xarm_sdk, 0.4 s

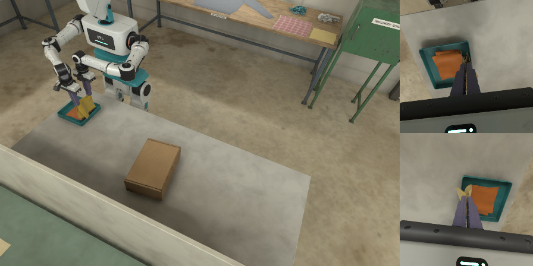R 504 50 169, -6 0 -100, 2 -100 0, 4. L 396 49 169, 6 1 -100, -2 100 0, 4. Base. Camera 1283 1187 1327, -61 -24 -75, -44 90 7
right.set_servo_cartesian([504.5, 50.1, 169.3, 179.8, 3.5, 1.1])
right.set_gripper_position(26)
left.set_servo_cartesian([396.5, 49.1, 169.1, 179.7, 3.4, -178.9])
left.set_gripper_position(27)
base.move(0.0, 0.0, 0.0)

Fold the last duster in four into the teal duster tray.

right.set_servo_cartesian([504.3, 44.1, 146.8, 179.8, 3.5, 1.1])
right.set_gripper_position(19)
left.set_servo_cartesian([396.0, 41.6, 146.8, 179.8, 3.4, -179.0])
left.set_gripper_position(15)
